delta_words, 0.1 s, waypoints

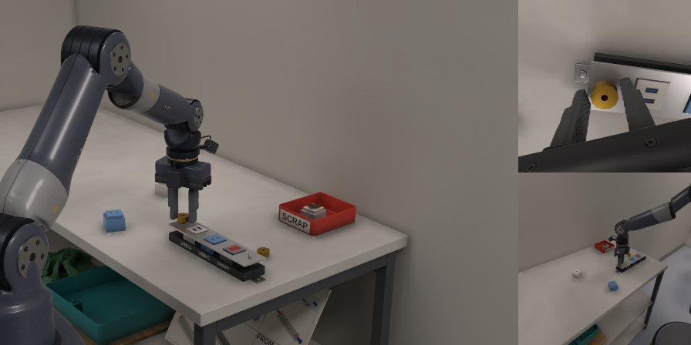R -142 715 1709, 0 100 0, 91 -1 -41, 34. Base. Camera 772, 1 34 94, 100 -3 0

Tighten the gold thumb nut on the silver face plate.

R left 1 up 1 ccw 52 B501500500
